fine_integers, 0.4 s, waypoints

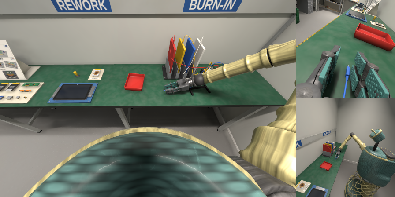R 619 -152 38, -7 94 -34, 100 8 1, 32. Base. Camera 123 -1 609, 58 0 -81, 0 -100 0
61907,-15175,3765,-13861,-15068,-9847,3166,0,0,0

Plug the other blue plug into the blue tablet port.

62336,-15552,4542,-13867,-15064,-9833,3163,-4,0,3
